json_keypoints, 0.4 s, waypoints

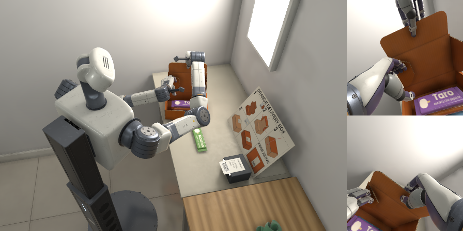R 723 35 1078, 15 20 -97, 73 64 25, 0, tips 15 38 124, 21 50 126, 3 50 124, -13 48 122, -28 49 109. L 631 61 960, 53 4 -85, -68 -58 -45, 69, tips 15 -4 124, 22 -87 126, 4 -89 125, -12 -90 121, -28 -91 108. Base. Camera -382 -703 2113, 53 41 -74, 61 -79 0
{"right": {"points": [704.5, 10.5, 1194.5, 715.7, 28.2, 1075.9, 730.3, 41.1, 1080.8], "thumb": [15.2, 37.9, 123.8], "index": [21.2, 50.5, 125.7], "middle": [3.3, 49.5, 124.0], "ring": [-12.9, 48.1, 121.5], "little": [-27.5, 48.8, 108.7]}, "left": {"points": [567.6, 56.5, 1061.5, 600.8, 35.3, 939.8, 661.1, 86.9, 979.7], "thumb": [14.6, -4.0, 124.3], "index": [22.3, -86.7, 126.1], "middle": [4.0, -88.7, 125.2], "ring": [-12.5, -90.3, 121.3], "little": [-27.8, -91.4, 108.5]}, "base": [0.0, 0.0, 0.000]}

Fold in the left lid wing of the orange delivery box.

{"right": {"points": [704.0, 11.4, 1193.5, 715.4, 29.1, 1075.0, 730.0, 41.9, 1080.0], "thumb": [17.3, 66.0, 110.7], "index": [18.9, 32.7, 117.7], "middle": [5.0, 44.9, 121.4], "ring": [-11.8, 44.5, 120.2], "little": [-27.4, 48.5, 108.7]}, "left": {"points": [575.2, 58.6, 1060.4, 609.6, 37.0, 938.7, 670.6, 89.9, 980.5], "thumb": [14.8, -3.7, 124.3], "index": [20.9, -89.9, 125.3], "middle": [3.8, -90.2, 125.2], "little": [-27.5, -91.7, 108.6]}, "base": [0.0, 0.1, 0.000]}
